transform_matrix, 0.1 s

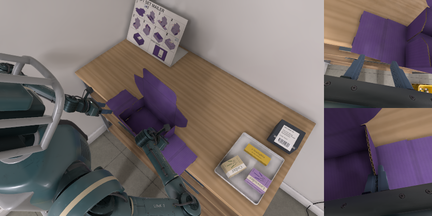R 439 -114 871, 54 -4 -84, -8 -100 0, 3. L 355 236 887, 65 -17 -74, -8 -99 15, 60. Base. Camera 126 -406 1811, 39 38 -84, 68 -74 -2
right matrix: 0.836 -0.081 0.542 0.439 -0.071 -0.997 -0.040 -0.114 0.544 -0.005 -0.839 0.871; gripper: 0.003
left matrix: 0.753 -0.082 0.653 0.355 0.035 -0.986 -0.165 0.236 0.657 0.148 -0.740 0.887; gripper: 0.060
base: 0.000 0.000 0.000

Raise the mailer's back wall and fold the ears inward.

right matrix: 0.837 -0.082 0.541 0.437 -0.070 -0.997 -0.044 -0.114 0.543 -0.001 -0.840 0.864; gripper: 0.001
left matrix: 0.654 -0.085 0.752 0.339 0.054 -0.986 -0.159 0.246 0.755 0.144 -0.640 0.854
